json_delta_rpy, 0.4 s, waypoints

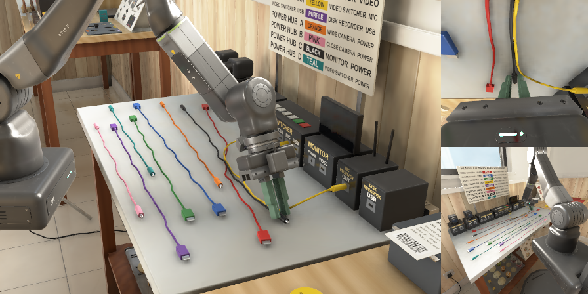R 651 -169 18, 24 -39 -89, 84 54 0, 13. Camera 549 -1052 534, -1 92 -40, 100 1 0

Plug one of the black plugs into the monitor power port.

{"arm": {"position": {"x": 0.0, "y": 2.0, "z": 8.0}, "rotation": {"roll": 0.0, "pitch": 0.0, "yaw": 0.5}, "grip": 0.00}}
